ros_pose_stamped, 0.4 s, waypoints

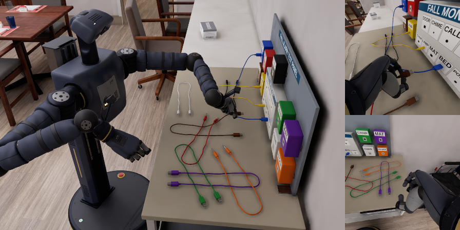R 441 -249 224, 3 50 -86, 100 -7 0, 14, tips 18 26 107, 18 67 108, 6 43 75, -10 40 67, -21 39 59. L 615 299 77, 48 18 -86, 36 -93 1, 5, tips 19 -33 107, 18 -60 108, 6 -45 63, -10 -42 56, -22 -42 51. Base. Camera 949 -910 941, -40 72 -57, 88 47 -4
right_pose: {position: {x: 0.4406, y: -0.2495, z: 0.2237}, orientation: {x: -0.707, y: -0.657, z: -0.189, w: 0.178}}
right_gripper: {position: 0.0143}
right_thumb: {thumb_x: 0.0175, thumb_y: 0.0261, thumb_z: 0.1066}
right_index: {index_x: 0.0176, index_y: 0.0674, index_z: 0.1078}
right_middle: {middle_x: 0.0061, middle_y: 0.0434, middle_z: 0.0745}
right_ring: {ring_x: -0.0099, ring_y: 0.0400, ring_z: 0.0666}
right_little: {little_x: -0.0213, little_y: 0.0390, little_z: 0.0592}
left_pose: {position: {x: 0.6149, y: 0.2994, z: 0.0766}, orientation: {x: -0.947, y: -0.177, z: -0.263, w: 0.046}}
left_gripper: {position: 0.0049}
left_thumb: {thumb_x: 0.0189, thumb_y: -0.0328, thumb_z: 0.1066}
left_index: {index_x: 0.0180, index_y: -0.0601, index_z: 0.1084}
left_middle: {middle_x: 0.0065, middle_y: -0.0453, middle_z: 0.0626}
left_ring: {ring_x: -0.0102, ring_y: -0.0416, ring_z: 0.0562}
left_little: {little_x: -0.0218, little_y: -0.0416, little_z: 0.0511}
base: {forward: 0.0000, left: 0.0000, turn_left: 0.000}

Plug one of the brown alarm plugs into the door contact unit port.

right_pose: {position: {x: 0.4408, y: -0.2487, z: 0.2238}, orientation: {x: -0.708, y: -0.658, z: -0.187, w: 0.178}}
right_thumb: {thumb_x: 0.0175, thumb_y: 0.0259, thumb_z: 0.1067}
right_index: {index_x: 0.0167, index_y: 0.0680, index_z: 0.1078}
right_middle: {middle_x: 0.0061, middle_y: 0.0436, middle_z: 0.0751}
right_ring: {ring_x: -0.0098, ring_y: 0.0404, ring_z: 0.0662}
right_little: {little_x: -0.0206, little_y: 0.0390, little_z: 0.0592}
left_pose: {position: {x: 0.6151, y: 0.2996, z: 0.1088}, orientation: {x: -0.947, y: -0.177, z: -0.263, w: 0.046}}
left_gripper: {position: 0.0000}
left_thumb: {thumb_x: 0.0199, thumb_y: -0.0490, thumb_z: 0.0968}
left_index: {index_x: 0.0220, index_y: -0.0433, index_z: 0.0974}
left_middle: {middle_x: 0.0065, middle_y: -0.0454, middle_z: 0.0626}
left_ring: {ring_x: -0.0101, ring_y: -0.0435, ring_z: 0.0553}
left_little: {little_x: -0.0211, little_y: -0.0408, little_z: 0.0516}
